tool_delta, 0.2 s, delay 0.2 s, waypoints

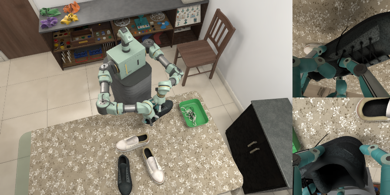R 11 1320 626, 12 98 16, -95 7 29, 88, tips 0 -46 146, 42 25 146, -53 29 146. L 56 1280 689, -21 96 -16, 73 26 63, 9, tips 0 0 147, 16 -10 109, -17 -9 108. Base. Camera 1564, -1 85 52, 100 1 0

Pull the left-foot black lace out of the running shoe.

R500500499502500500486t499524494i473488495m537476492 L499497501513499500501t500500500i500500500m500500500 B500499500
